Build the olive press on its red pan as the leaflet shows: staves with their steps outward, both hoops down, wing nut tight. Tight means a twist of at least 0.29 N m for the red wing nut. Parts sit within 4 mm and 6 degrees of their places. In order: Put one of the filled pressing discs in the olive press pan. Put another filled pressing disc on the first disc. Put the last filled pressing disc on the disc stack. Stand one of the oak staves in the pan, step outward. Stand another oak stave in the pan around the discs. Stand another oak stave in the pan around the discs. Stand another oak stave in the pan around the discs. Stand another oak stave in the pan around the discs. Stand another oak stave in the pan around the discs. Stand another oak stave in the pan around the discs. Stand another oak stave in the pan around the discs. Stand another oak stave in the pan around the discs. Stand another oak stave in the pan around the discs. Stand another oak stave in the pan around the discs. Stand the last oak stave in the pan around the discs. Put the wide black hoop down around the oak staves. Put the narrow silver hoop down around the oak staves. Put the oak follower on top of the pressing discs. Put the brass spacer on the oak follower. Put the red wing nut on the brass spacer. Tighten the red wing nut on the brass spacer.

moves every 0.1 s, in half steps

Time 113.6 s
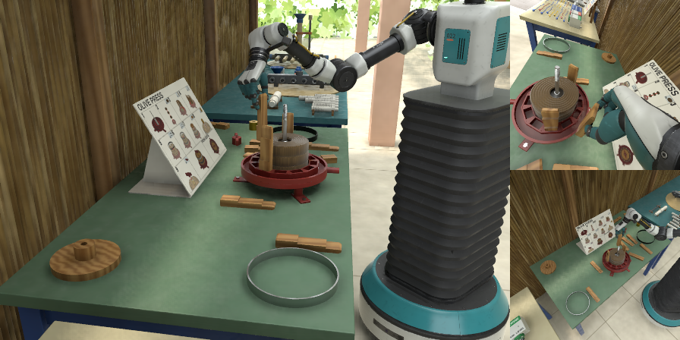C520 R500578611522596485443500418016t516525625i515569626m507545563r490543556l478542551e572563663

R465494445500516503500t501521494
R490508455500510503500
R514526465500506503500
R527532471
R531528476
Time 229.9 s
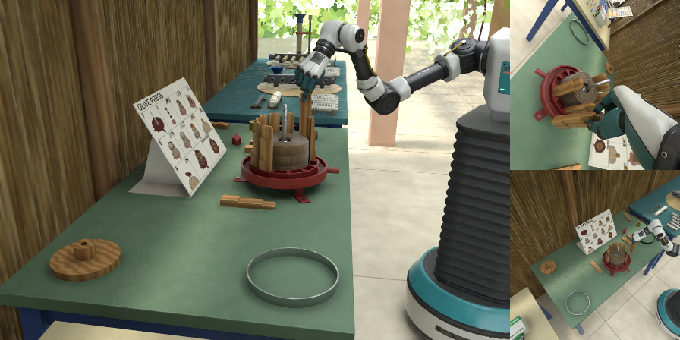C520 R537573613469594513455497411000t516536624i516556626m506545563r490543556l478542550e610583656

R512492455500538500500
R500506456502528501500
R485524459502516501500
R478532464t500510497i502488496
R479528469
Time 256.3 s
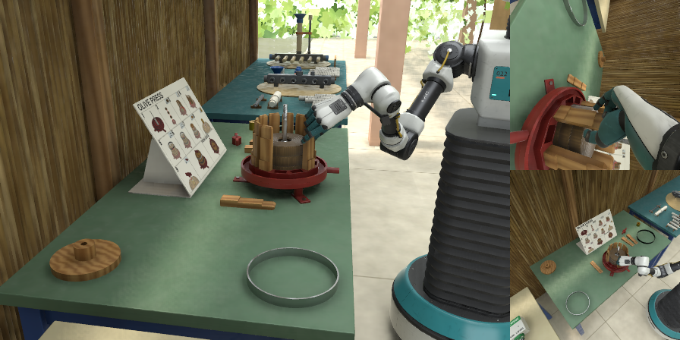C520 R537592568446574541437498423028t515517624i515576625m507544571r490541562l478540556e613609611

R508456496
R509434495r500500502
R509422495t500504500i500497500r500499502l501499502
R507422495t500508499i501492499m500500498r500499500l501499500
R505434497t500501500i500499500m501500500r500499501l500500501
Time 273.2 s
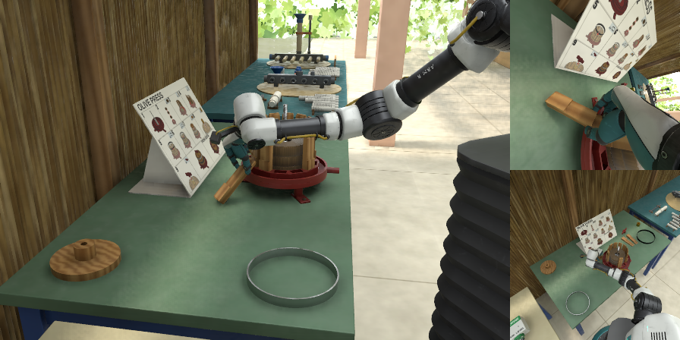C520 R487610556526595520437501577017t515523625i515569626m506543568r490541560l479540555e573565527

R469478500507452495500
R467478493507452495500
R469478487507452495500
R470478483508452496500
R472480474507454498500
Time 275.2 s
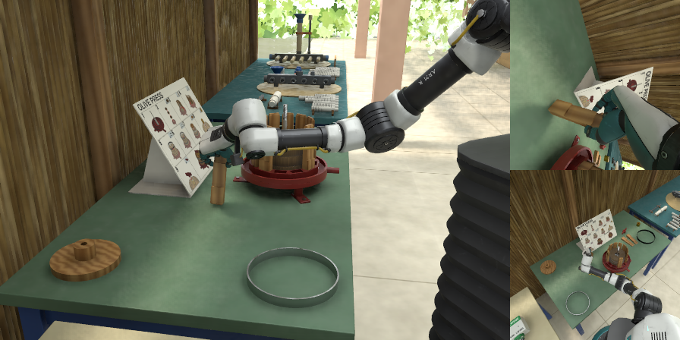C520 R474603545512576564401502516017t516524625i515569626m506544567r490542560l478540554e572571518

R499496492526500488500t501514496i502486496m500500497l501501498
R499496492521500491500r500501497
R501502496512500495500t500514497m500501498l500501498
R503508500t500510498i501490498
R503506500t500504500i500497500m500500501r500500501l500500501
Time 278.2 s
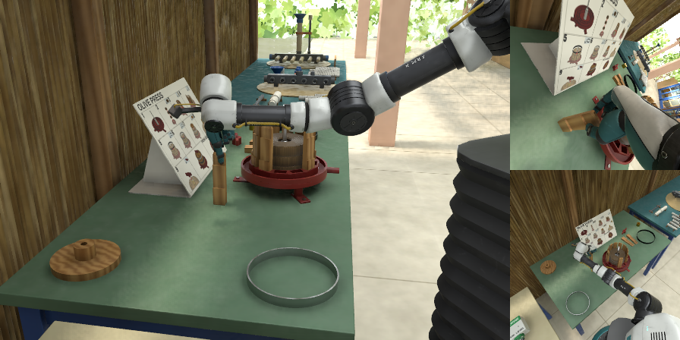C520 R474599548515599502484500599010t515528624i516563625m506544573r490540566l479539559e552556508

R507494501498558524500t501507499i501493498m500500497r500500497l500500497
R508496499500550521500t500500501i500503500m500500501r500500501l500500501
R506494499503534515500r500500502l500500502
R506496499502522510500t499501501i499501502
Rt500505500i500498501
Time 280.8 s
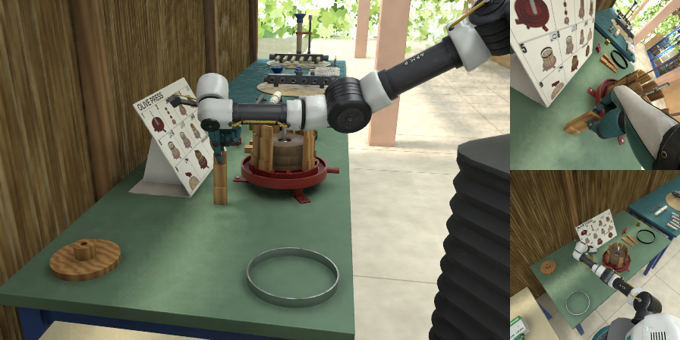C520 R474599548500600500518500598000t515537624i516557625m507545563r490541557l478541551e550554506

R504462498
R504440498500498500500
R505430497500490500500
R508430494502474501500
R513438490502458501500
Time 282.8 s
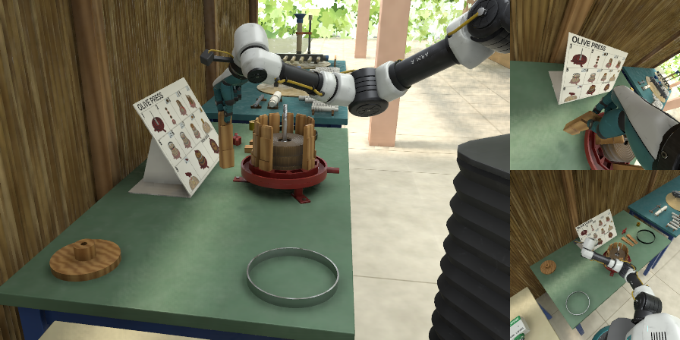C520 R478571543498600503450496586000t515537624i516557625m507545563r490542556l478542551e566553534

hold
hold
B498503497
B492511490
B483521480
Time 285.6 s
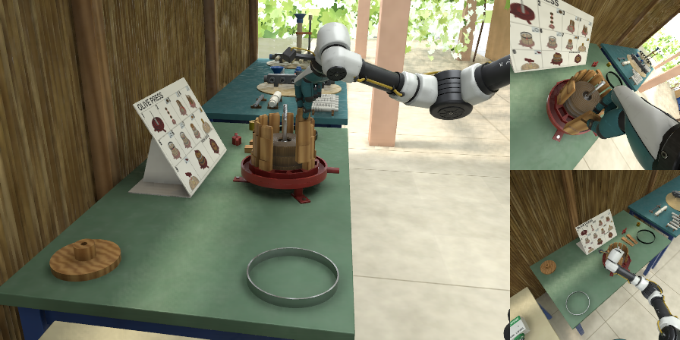C520 R530571553499600504467496594000t516537624i516557625m507545563r490543556l478542551e615553528

R505502504500496500500
R504510511500492500500
R501522524500492500500
R493530533
R489530532
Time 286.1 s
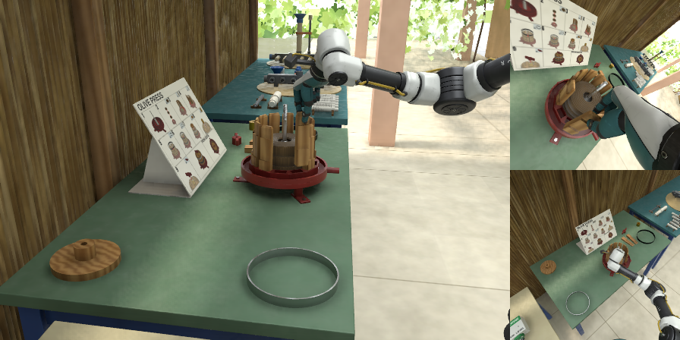C520 R529575558499600503463496593000t516537624i516557625m507545563r490543556l478542551e617552531

R489522525t501512496
R492512522
R496504517
R498500509
hold
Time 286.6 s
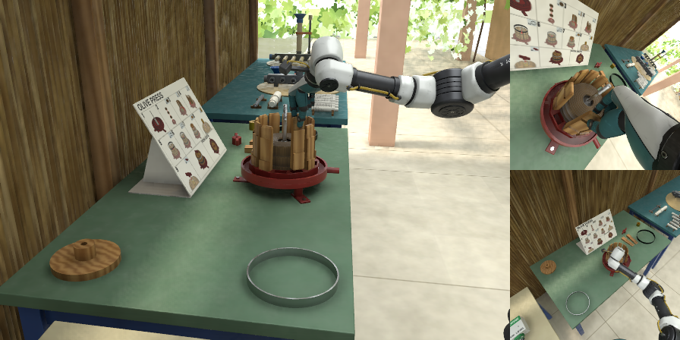C520 R527580563499600503463497593000t515537624i516557625m507545563r490543556l478542551e616553529

hold
hold
hold
hold
hold
hold
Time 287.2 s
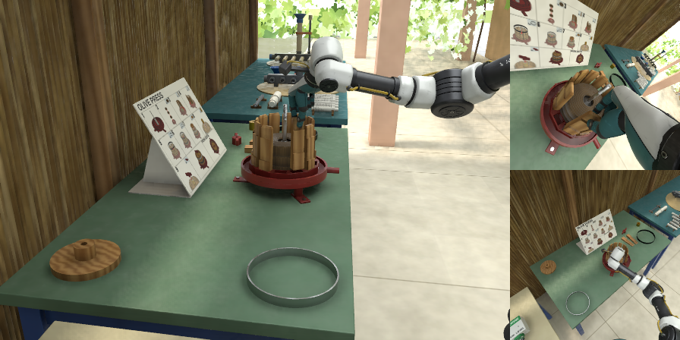C520 R527580563499600503463496593000t515537624i516557625m507545563r490543556l478542551e616553529

hold
R503498500
R500500503500502500500
R500504503500504500500
R500506500
R503506500
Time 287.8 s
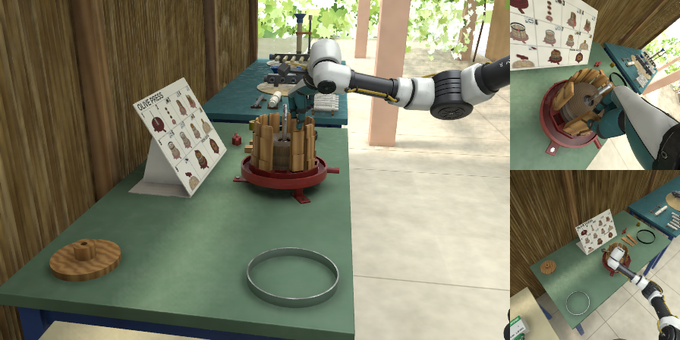C520 R526581564499600503464497593000t515537624i516557625m507545563r490543556l478542551e615554528

R503506500500500500500
R503506500
R501508498
R501508498
R503508497
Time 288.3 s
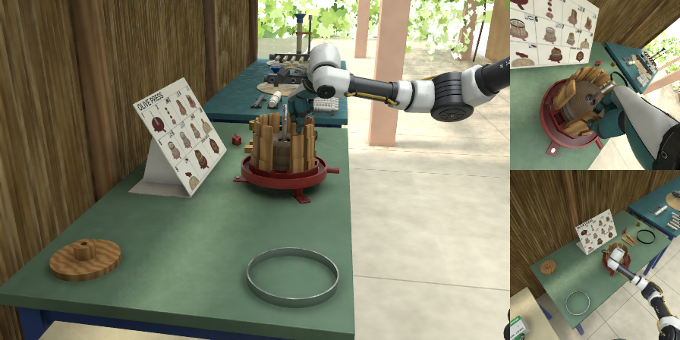C520 R526584564499600503464497593000t515537624i516557625m507545563r490543556l478542551e615555527

R503506497
R503506497
R503508500
R503508500
R501504498
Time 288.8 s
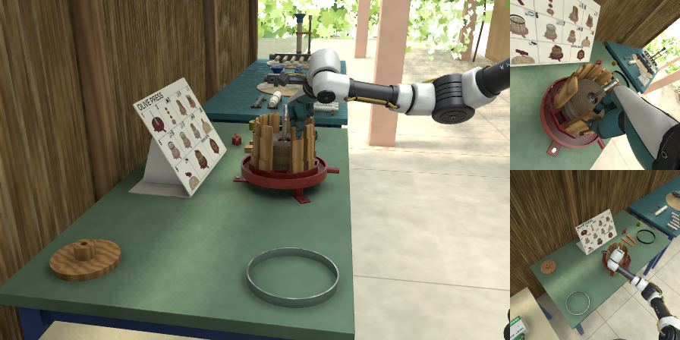C520 R526587564499600503464497593000t515537624i516557625m507545563r490543556l478542551e615556526

hold
R503498497
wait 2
Rt501509497i502491497
Rt500504499i500496499
Rt500499500i500501500
Rt500497500i499503500
Rt500495500i499505500
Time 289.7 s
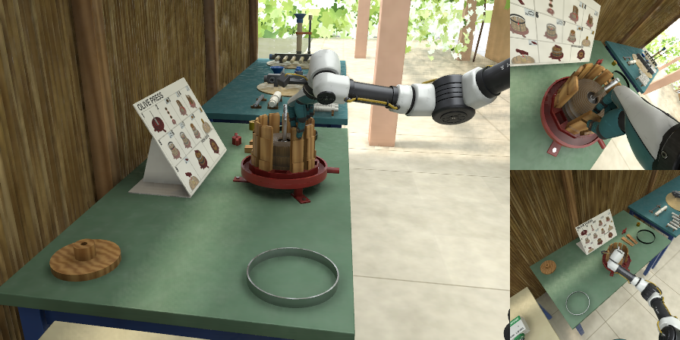C520 R526587564499600503464497593002t515535624i516559625m507545563r490543556l478542551e615556526

Rt500493500i499506500m500501503r500499502l500499501
Rt500495500m500499507r500498506l501498505
Ri500502500m500499504r500499504l500498504
Rm500499506r500499503l501498506
R503478500m500499505r500498503
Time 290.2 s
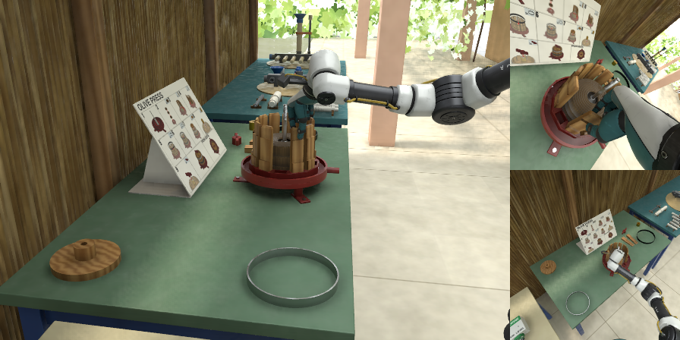C520 R526587564499600503464497593010t515529624i515565626m507544569r490541561l478540556e615556526

R501460498t500496500i500504500r500498504l501500504
R500448497498494499500t500489500i500511500l500500502
R496450492497486497500i500510500m499500502r500500502
R490458487494470495500r500501501
R484468479491454492500r500501501
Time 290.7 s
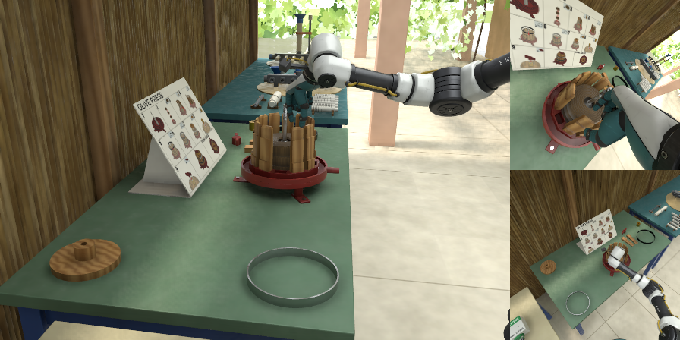C520 R525578563501600501455500589025t515519624i515575626m506543574r490539565l479539559e615551529

R478470474489440491500
R474466468489430491500
R476460467491426495500
R476456467494426501500
R477452465498426506500
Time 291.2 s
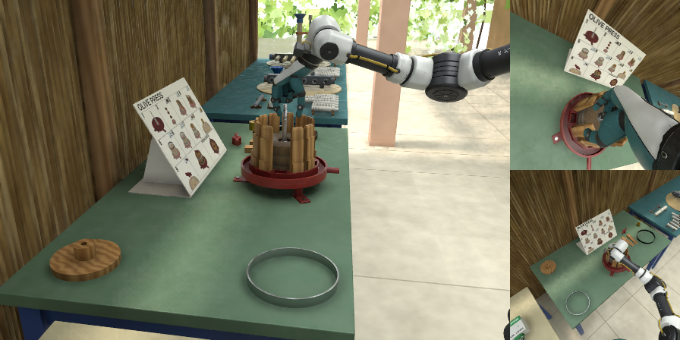C520 R519570555508600496413509548026t515518624i515575626m506543574r490540566l479539559e614543534

R479448466499428510500
R483448467501436514500
R486454473501446514500
R491466479501462511500
R495476488499476507500
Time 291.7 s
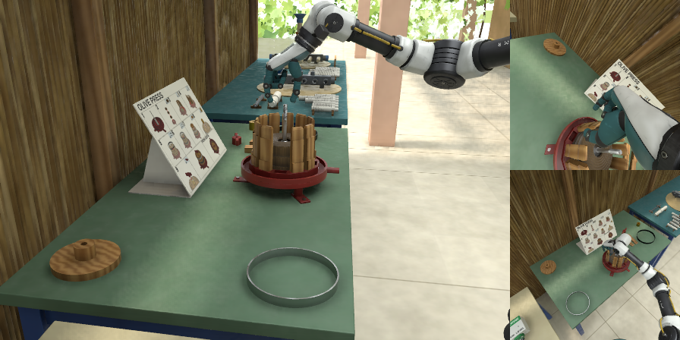C520 R514559548500600500400500499026t515518624i515575626m506543574r490540566l479539559e614536537

R498486493499488504500
hold
hold
hold
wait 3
B500498500
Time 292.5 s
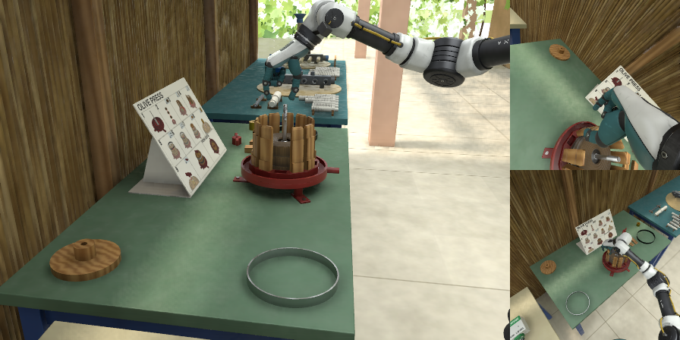C520 R514558548498600499400498494026t515518624i515575626m506543574r490540566l479539559e614535537

B499494500
B499491500
B499488500
B499485500
B498481500
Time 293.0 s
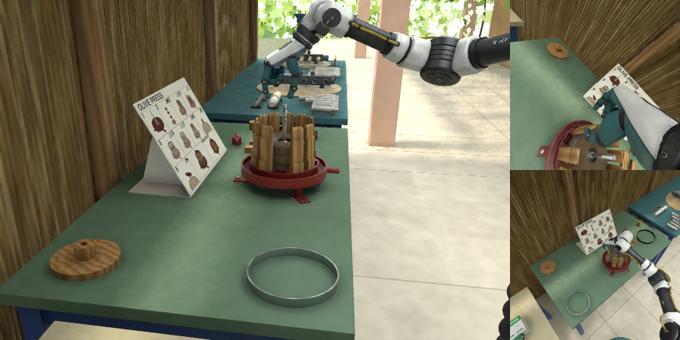C520 R513558553498600499400498494026t515518624i515575626m506543574r490540566l479539559e613536542

B498479500
B498476500
B497473500
B497470500
B497468500
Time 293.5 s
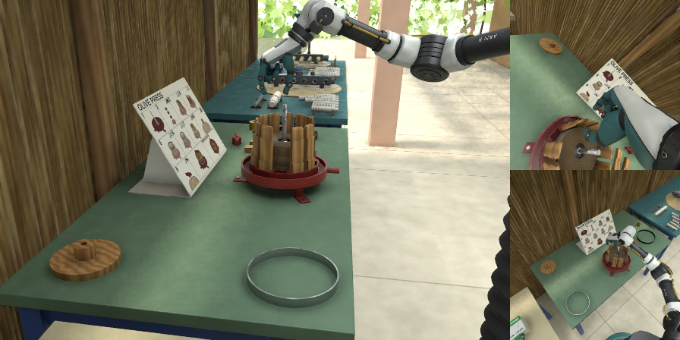C520 R510558566498600499400498494026t515518624i515575626m506543574r490540566l479539559e611536556

B497466500
B496463501
B496462501
B496460500
B496458500
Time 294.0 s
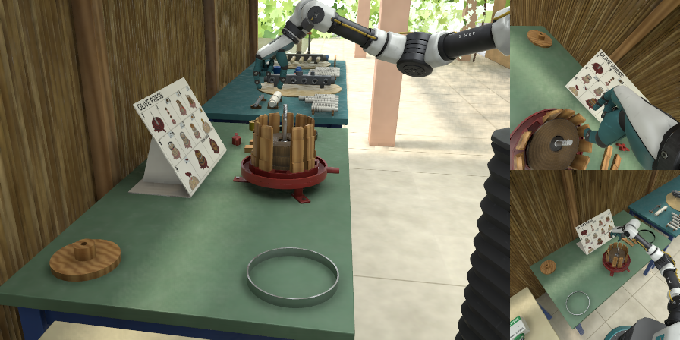C520 R507558586498600499400498494026t515518624i515575626m506543574r490540566l479539559e607536576

B496456500
B496455500
B496453500
B496452500
B495452500
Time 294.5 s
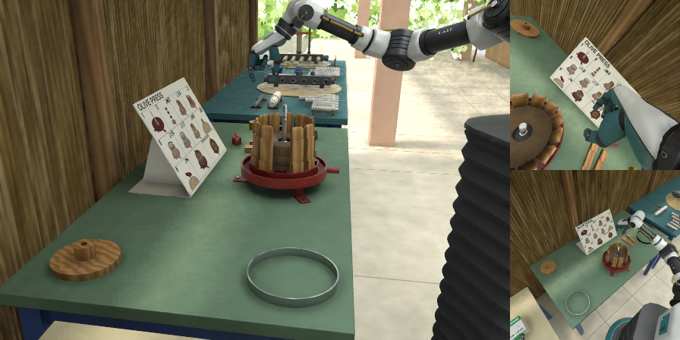C520 R503558611498600499400498494026t515518624i515575626m506543574r490540566l479539559e603536600

B495452500
B495450501
B496451500
B496451500
B495451500
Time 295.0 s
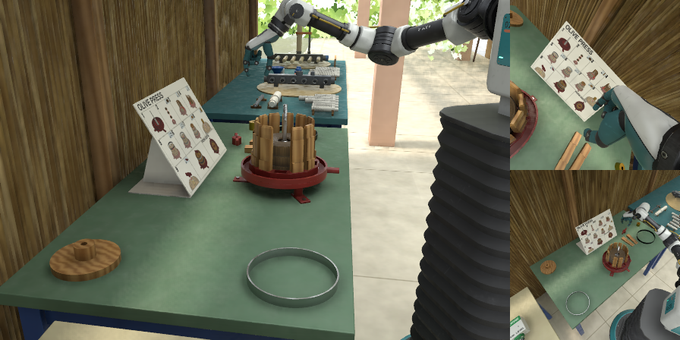C520 R498558637498600499400498494026t515518624i515575626m506543574r490540566l479539559e598535627

B495452500
B495453500
B496453501
B496454501
B496456500
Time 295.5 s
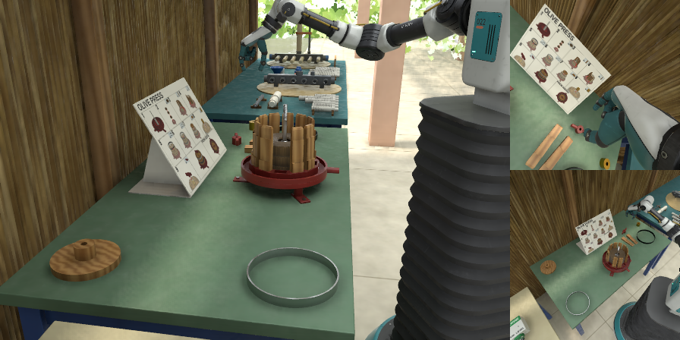C520 R494558662498600499400498494026t515518624i515575626m506543574r490540566l479539559e594535652

B496457500
B496458500
B496460500
B496462500
B497464500
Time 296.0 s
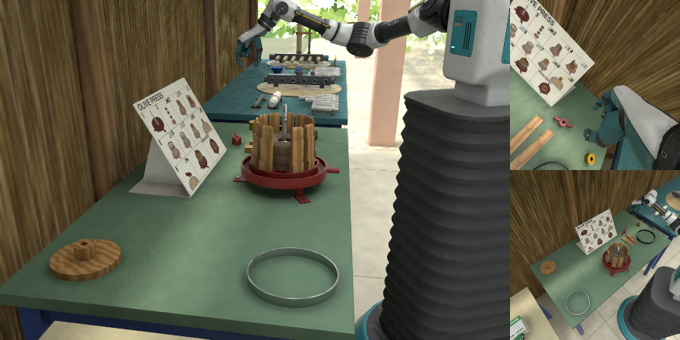C520 R490558684498600499400498493026t515518624i515575626m506543574r490540566l479539559e590535674

B497468500
B497470500
B497472500
B498475500
B498477500
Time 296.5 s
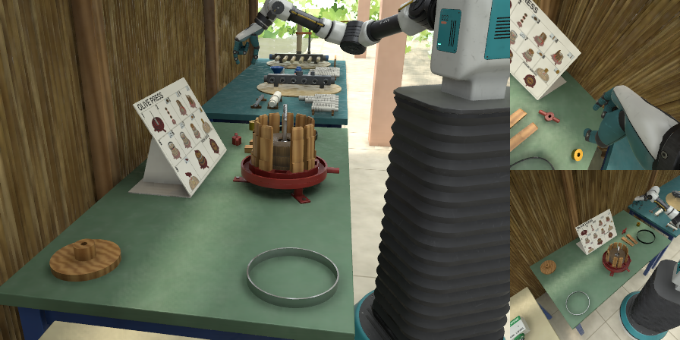C520 R488558700498600499400498494026t515518624i515575626m506543574r490540566l479539559e588535690

B498480500
B498484501
B499486500
B499489500
B499493500
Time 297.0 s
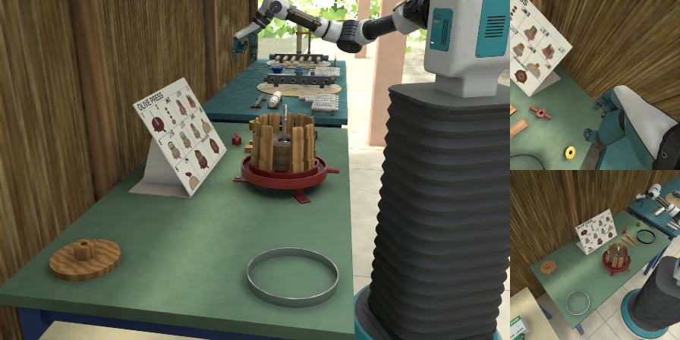C520 R486558709498600499400498493026t515518624i515575626m506543574r490540566l479539559e586535699

B500496500
hold
hold
hold
hold
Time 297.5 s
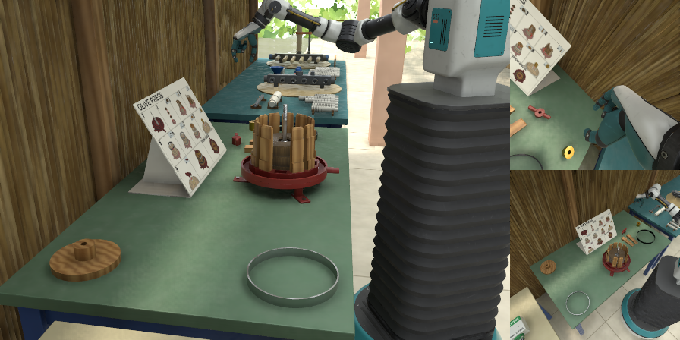C520 R486558709498600499400498493026t515518624i515575626m506543574r490540566l479539559e586535700

hold
R506508490500492500500
R511522478500482500500
R517538464500470500500
R522552455500460500500
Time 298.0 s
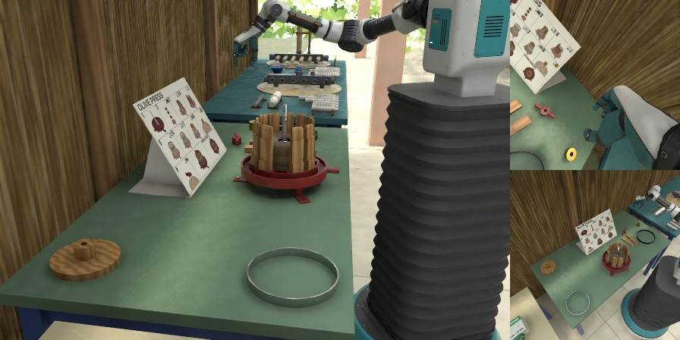C520 R487562706498600499402498482026t515518624i515575626m506543574r490540566l479539559e588535701

R525564448500452500500
R526572441500446500500
R527576437500444500500
R529576438500444500500
R529576438501442498500
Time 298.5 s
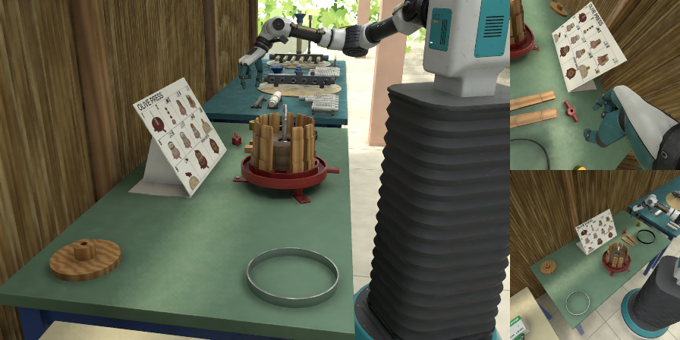C520 R493581692499600499420499440026t515518624i515575626m506543574r490540566l479539559e591541700

R529576438501442498500
R527576437500444500500
R526574438500444500500
R525568442500448500500
R524560447501454498500
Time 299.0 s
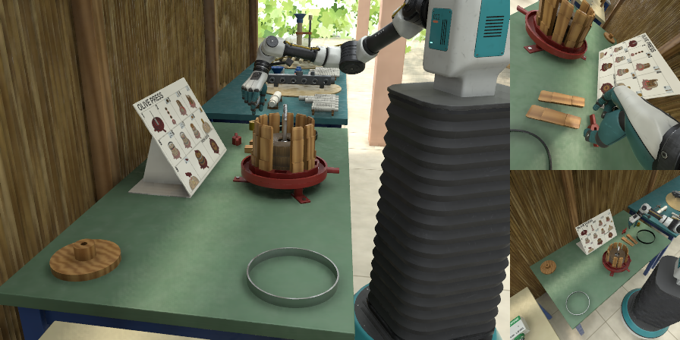C520 R499601676499600499458499409026t515518624i515575626m506543574r490540566l479539559e586555688

R519546461501464498500
R513530472500474500500
R507514485500486500500
R506504492
R504498498
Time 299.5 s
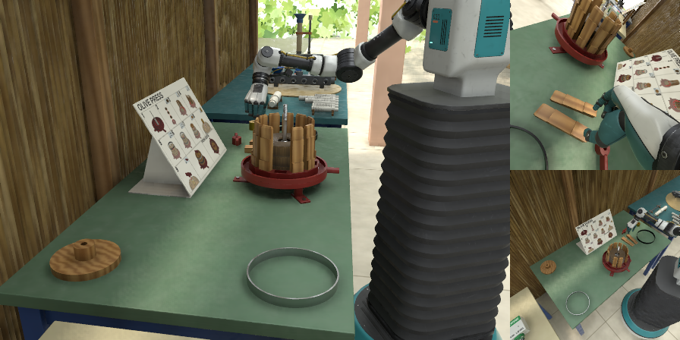C520 R502609670500600500477500403026t515518624i515575626m506543574r490540566l479539559e583559682

hold
hold
R503514503
R502536507502500501500
R501556511
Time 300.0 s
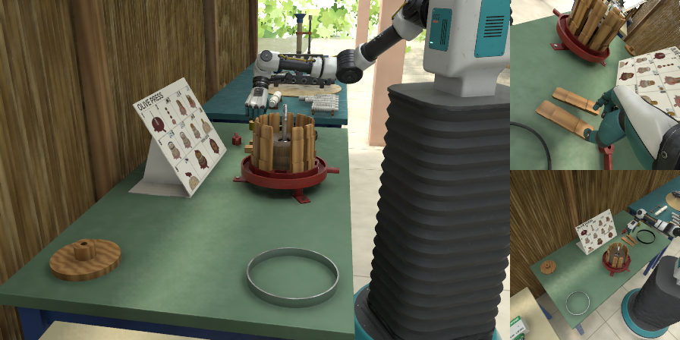C520 R502614671500600500477500403026t515518624i515575626m506543574r490540566l479539559e582560680

R500562513
R502558510
R505546504
R504534501
R503526500
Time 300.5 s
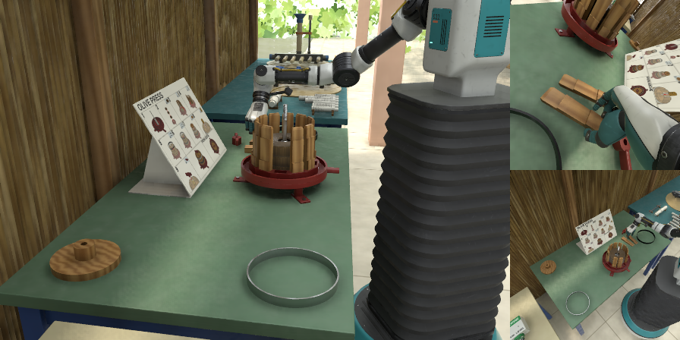C520 R502628674500600500477500403026t515518624i515575626m506543574r490540566l479539559e579562675

R501514498
hold
hold
Rt500505500i500495500
hold
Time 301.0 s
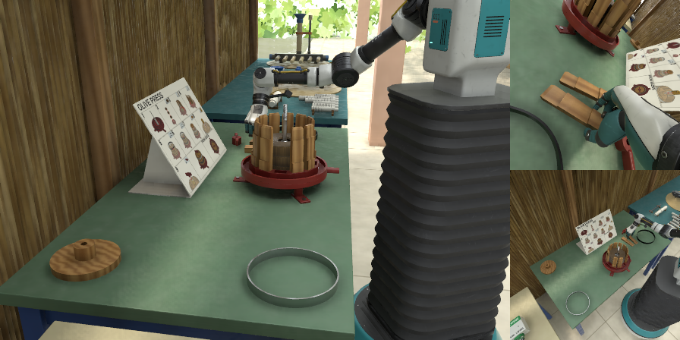C520 R502629673500600500477500403023t515521624i515573626m506543574r490540566l479539559e578562673

Rt500505500i500494500
Rt500504500i499494500
Rt500504500i500494500
Ri500495499
Rt501513497i502486496m500500498r500500498l500501498
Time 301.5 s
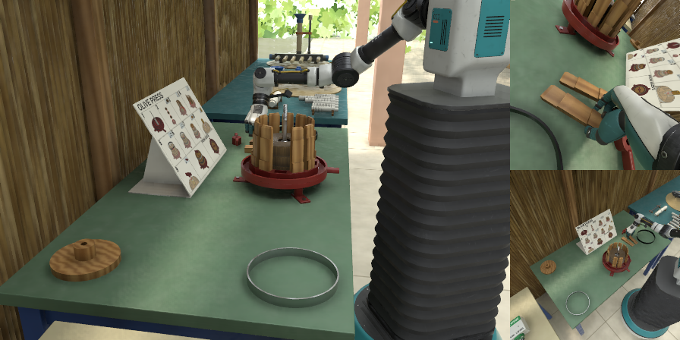C520 R502629673500600500477500403017t515523625i515569626m506543574r490540566l479539559e578562673

Rt502523493i503477492m500500497r500500497l501500497
Rt502526491i503476491m500500497l501500497
Rt502527491i504474491m500500497r500500497l501501498
Rt502526492m500500497r500500497l501500498
Rm500500497l500500498
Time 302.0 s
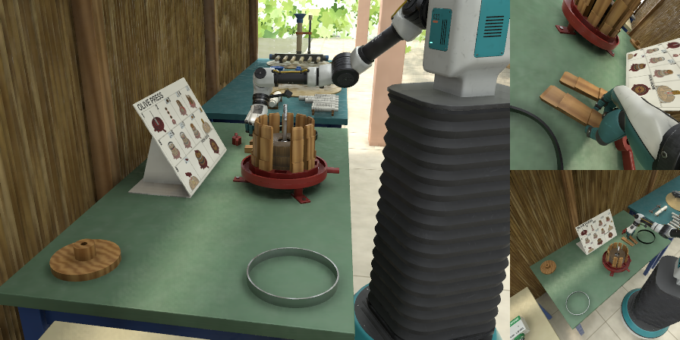C520 R502629674500600500477500403016t515525624i516568625m506543569r491540561l479540555e578562673

Rm500500497r500500497l500500498
hold
R503488500m500500497r499501497l500501498
R503478500
R503466500500502500500m500500497l500501498
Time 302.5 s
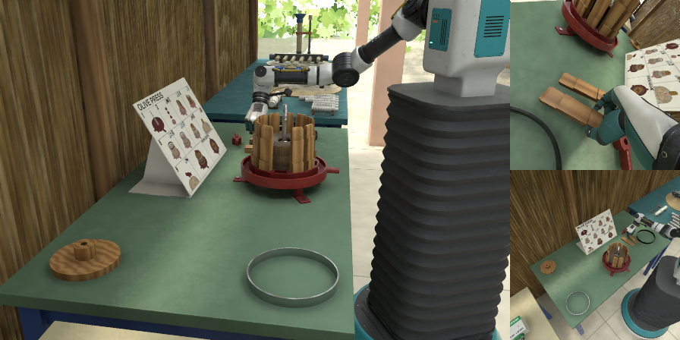C520 R502627674500600500477500403016t515525624i516568625m506543565r490541557l479541552e578562674

R503458500500504500500
R501456506500510500500m500501498r500501499l500501499
R497464516500520500500
R493470528500534500500
R491468539500546500500t503526492m500501500r500502499
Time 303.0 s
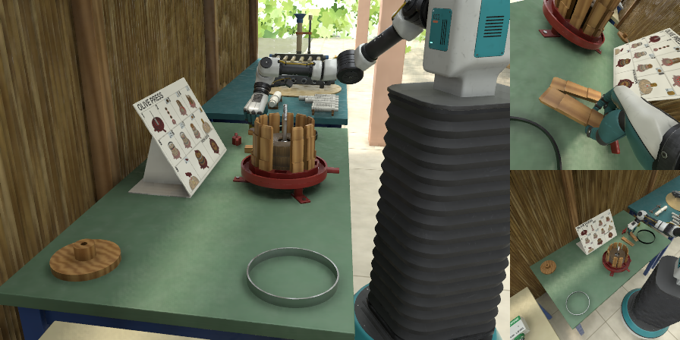C520 R500619678500600501459501409016t515525624i516568625m506544563r490542556l478542551e583561681

R487470547500556500500
R485476552499562502500
R484490554500564503500
R484506554502564501500
R483520551500562500500
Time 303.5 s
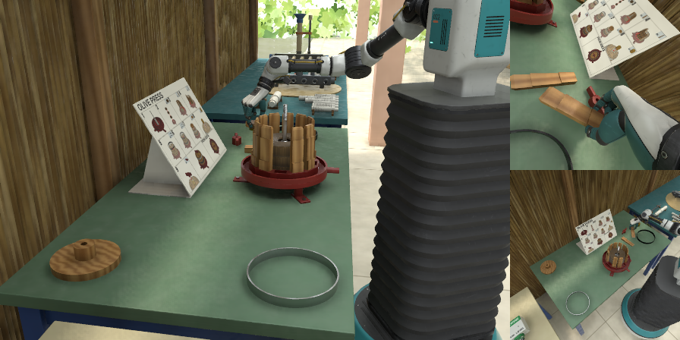C520 R496617692500600500418500443016t515525624i516568625m506545563r490543556l478542551e592558690

R486526545500556500500
R489524538502546501500
R494518526502534501500
R497510516502520501500
R499504507502510501500
